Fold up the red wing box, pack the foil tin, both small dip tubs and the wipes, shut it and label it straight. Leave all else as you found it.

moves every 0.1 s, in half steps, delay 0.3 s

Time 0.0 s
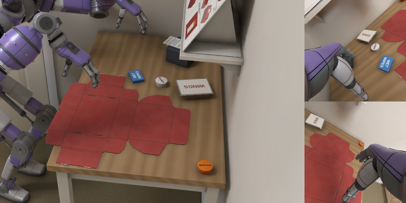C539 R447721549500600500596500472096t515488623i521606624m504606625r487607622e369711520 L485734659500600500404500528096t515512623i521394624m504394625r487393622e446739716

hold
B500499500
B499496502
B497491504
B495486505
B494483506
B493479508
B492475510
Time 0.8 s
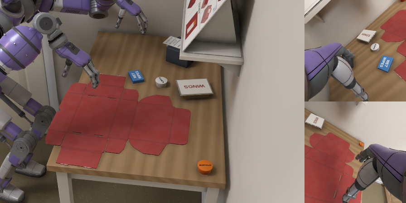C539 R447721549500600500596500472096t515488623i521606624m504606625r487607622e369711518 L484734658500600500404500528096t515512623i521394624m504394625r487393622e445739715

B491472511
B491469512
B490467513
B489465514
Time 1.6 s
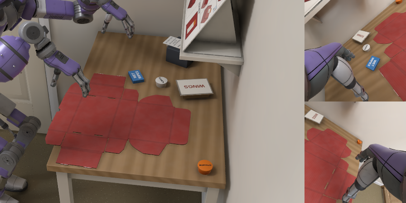C539 R439721535500600500598500478096t515488623i521606624m504606625r487607622e364711500 L470734647500600500402500522096t515512623i521394624m504394625r487393622e427739701

B489464514
B489465514
B489466513
B490468512
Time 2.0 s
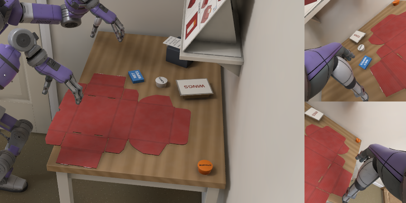C539 R434721525500600500599500483096t515488623i521606624m504606625r487607622e361711487 L460734638500600500401500517096t515512623i521394624m504394625r487393622e415739690

B491471511
B492474511
B493478509
B494482508
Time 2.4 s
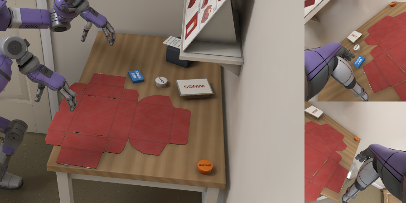C539 R431721515500600500599500487096t515488623i521606624m504606625r487607622e359711474 L451734630500600500401500513096t515512623i521394624m504394625r487393622e404739680

B495486506
B496490504
B498494502
hold
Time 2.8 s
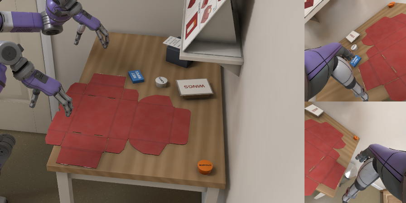C539 R429721509500600500599500490096t515488623i521606624m504606625r487607622e358711466 L446734624500600500401500510096t515512623i521394624m504394625r487393622e397739673

hold
hold
hold
hold
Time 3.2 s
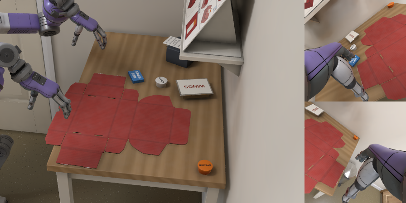C539 R428721507500600500600500491096t515488623i521606624m504606625r487607622e358711464 L444734622500600500400500509096t515512623i521394624m504394625r487393622e395739671

hold
R500502504504502501500
R500502506508504501500
R498504510512504502500
R499504515518506503500
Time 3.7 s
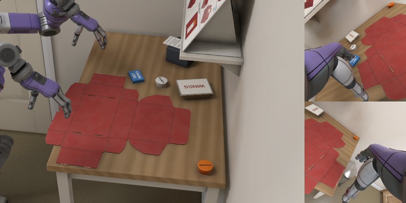C539 R428721508500600500600500491096t515488623i521606624m504606625r487607622e358711464 L445734623500600500400500509096t515512623i521394624m504394625r487393622e395739671

R499504519524510505500e494496498
R498506523528512506500
R496506526531516508500
R495504530539518510500e494502498
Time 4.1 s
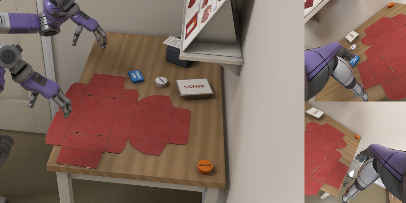C539 R428722510499600509599503487096t515488623i521606624m504606625r487607622e358712464 L445734623500600500400500509096t515512623i521394624m504394625r487393622e395739671

R496500533543520512500e491498496
R495498535546524515500e488502493
R495494537551528519500e493502497
R495488537555530523500e493502497
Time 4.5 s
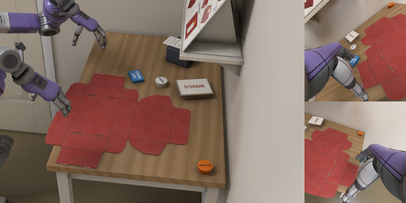C539 R427723517495594534597513478096t515488623i521606624m504606625r487607622e356712463 L445734623500600500400500509096t515512623i521394624m504394625r487393622e395739671

R495484535560532529500e489502496
R498480533562536534500e486506492
R501472530563538537500e489502496
R503468525567540543500e489504496
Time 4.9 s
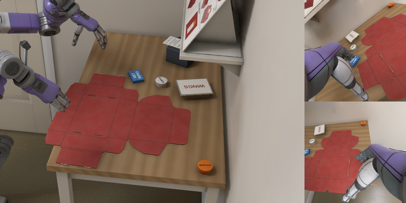C539 R426720527493574567587537468096t515488623i521606624m504606625r487607622e354712462 L445734623500600500400500509096t515512623i521394624m504394625r487393622e395739671

R506462519571544550500e485502494
R509462510571544557500e485506494
R514458503575544562500e483506494
R519458494577542568500e481504493
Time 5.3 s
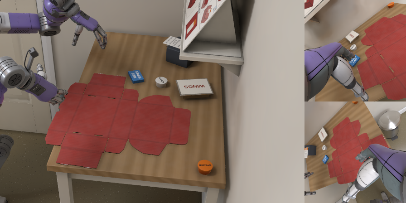C539 R426713535501531595561575475096t515488623i521606624m504606625r487607622e351713461 L445734623500600500400500509096t515512623i521394624m504394625r487393622e395739671

R523458485579542573500
R524460475580540577500
R528464466584536583500
R533466457588534584500
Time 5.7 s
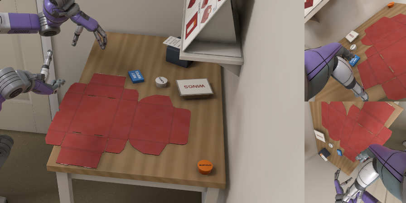C539 R430702535531483594515598513096t515488623i521606624m504606625r487607622e348714460 L445734623500600500400500509096t515512623i521394624m504394625r487393622e395739671

R537472454592532586500
R545476455596530585500
R560482467595530577500
R569488488584530555500
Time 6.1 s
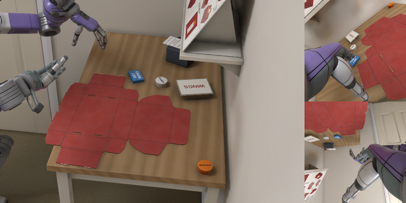C539 R438693527572466561472566570096t515488623i521606624m504606625r487607622e344716459 L445734623500600500400500509096t515512623i521394624m504394625r487393622e395739671

R570496503568532536500
R562502511555532525500
R553506512551532519500
R545512504549532518500e540534517
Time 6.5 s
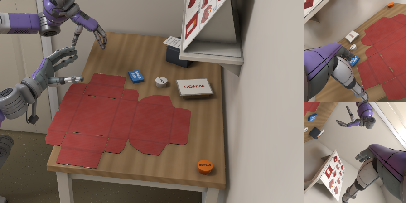C539 R452689519596486523475488596096t515488623i521606624m504606625r487607622e346718459 L445734623500600500400500509096t515512623i521394624m504394625r487393622e395739671

R539520500549532518500
R529522496551530517500
R522532491551530517500
R516540487551532519500
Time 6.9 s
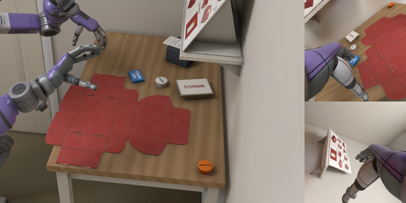C539 R464692519600501496504448585096t515488623i521606624m504606625r487607622e354723462 L445734623500600500400500509096t515512623i521394624m504394625r487393622e395739671

R508544484551532519500
R501552481549532518500
R500564477549534523500
R502576471547532533500
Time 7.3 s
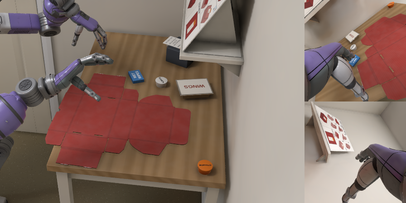C539 R470699515595522477531422554096t515488623i521606624m504606625r487607622e362732467 L445734623500600500400500509096t515512623i521394624m504394625r487393622e395739671

R507600471544532547500
R510612474539526555500
R508602486530516556500
R501584496523508553500
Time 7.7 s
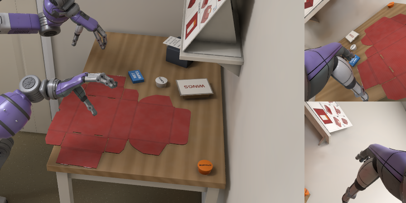C539 R470714510581550469555418513096t515488623i521606624m504606625r487607622e366739472 L445734623500600500400500509096t515512623i521394624m504394625r487393622e395739671

R494574504520504550500e520488514
R488564508519502546500e515486510
R485554511517500541500e515490510
R482548514516498538500e515492510
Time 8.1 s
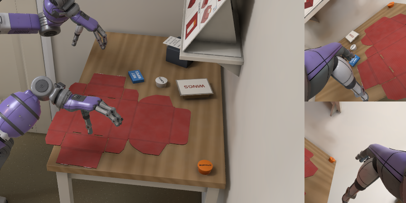C539 R470738507548584476584448487096t515488623i521606624m504606625r487607622e372741477 L445734623500600500400500509096t515512623i521394624m504394625r487393622e395739671

R481536516515496534500e514492509
R481530516515496529500e512494509
R482524514512496526500e510494508
R484518513510496523500e510494508
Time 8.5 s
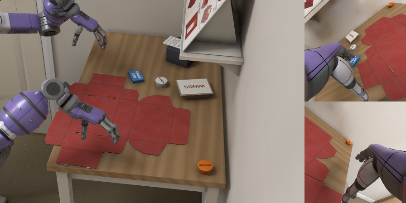C539 R465751509519597488596479482096t515488623i521606624m504606625r487607622e375738480 L445734623500600500400500509096t515512623i521394624m504394625r487393622e395739671

R484512513510496519500e509494505
R488510510508498514500
R491506507505498510500
hold
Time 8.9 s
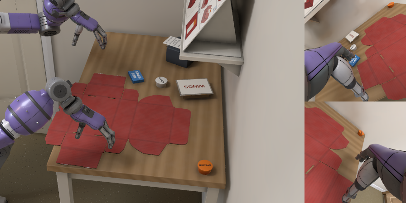C539 R460757513498600497599501484096t515488623i521606624m504606625r487607622e378737481 L445734623500600500400500510096t515512623i521394624m504394625r487393622e395739671

R497502501501500503500
hold
R500500500
hold
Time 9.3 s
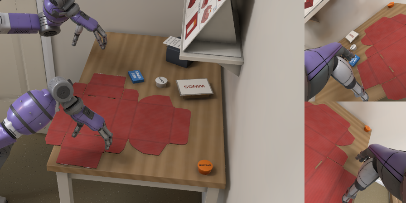C539 R458759515490600501599510486096t515488623i521606624m504606625r487607622e379737482 L445734623500600500400500509096t515512623i521394624m504394625r487393622e395739671

hold
R502518501t500505501i500495501m500494500r500494500 L518518498499500502500t500495501i500505501m500506500r500506500e493494512
R502536501t500511501i500489501m500489500r500489500 L537540497500502504500t500489501i500511501m500511500r500511500e490486522
R500544500t500507502i500496501m500496500r500494500 L553554496500502504500t500493502i500504501m500504500r500507500e492492514
R500542500500498500500t500519502i500490501m500494500r500495500 L562562495500504504500t500481502i500510501m500506500r500506500e499508497
